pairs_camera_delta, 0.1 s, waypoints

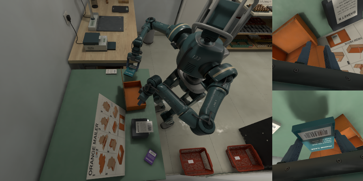R -37 -190 1049, -24 84 48, 92 36 -17, 79. L 32 73 793, -30 56 77, -54 57 -62, 32. Base. Camera 901, 5 -54 -84

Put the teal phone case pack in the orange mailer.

R: position x=+4 y=+77 z=-47 rotation rx=+0.8 ry=-8.8 rz=-13.9 grip=-3 | L: position x=+0 y=+0 z=+0 rotation rx=+0.2 ry=-0.5 rz=-0.1 | base forward=+0 left=+0 turn_left=+0.0
